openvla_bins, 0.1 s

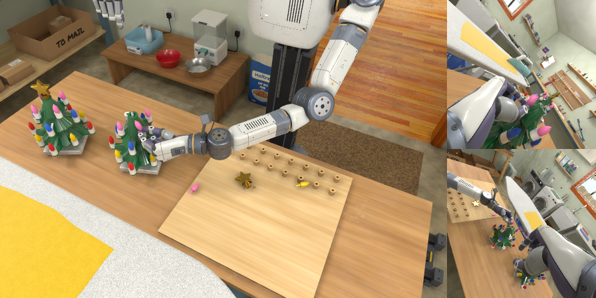R -297 -369 947, 0 67 74, 12 74 -67, 11, tips 15 29 124, 15 66 125, 7 44 75, -10 40 66, -21 39 60. L -229 -49 947, -79 -46 41, 61 -61 50, 0, tips 19 -40 123, 17 -55 124, 7 -44 65, -10 -42 58, -22 -41 52. Base. Camera 843, 0 -67 -74

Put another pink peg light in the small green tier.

128 128 128 128 128 128 29 128 128 128 128 128 128 128 128 128 128 128 128 128 128 128 128 127 126 128 128 128 1 128 128 128 128 128 128 128 128 129 128 128 129 128 129 129 128 128 128
